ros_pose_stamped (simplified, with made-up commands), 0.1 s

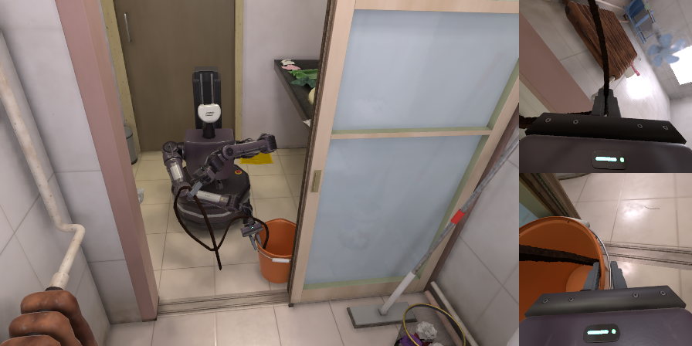R 601 235 242, 65 29 -70, 27 -95 -14, 20. L 704 -75 697, 86 -49 -14, 46 62 64, 4. Camera 1818 22 1556, -82 13 -56, 13 99 4
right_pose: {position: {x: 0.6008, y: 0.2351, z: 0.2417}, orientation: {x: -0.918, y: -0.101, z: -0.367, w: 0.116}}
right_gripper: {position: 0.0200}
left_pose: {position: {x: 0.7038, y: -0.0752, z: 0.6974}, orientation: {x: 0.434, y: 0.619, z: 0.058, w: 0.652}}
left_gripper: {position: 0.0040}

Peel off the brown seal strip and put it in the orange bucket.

right_pose: {position: {x: 0.6007, y: 0.2353, z: 0.2422}, orientation: {x: -0.917, y: -0.100, z: -0.368, w: 0.117}}
right_gripper: {position: 0.0146}
left_pose: {position: {x: 0.7037, y: -0.0752, z: 0.6975}, orientation: {x: 0.433, y: 0.620, z: 0.057, w: 0.652}}
left_gripper: {position: 0.0000}
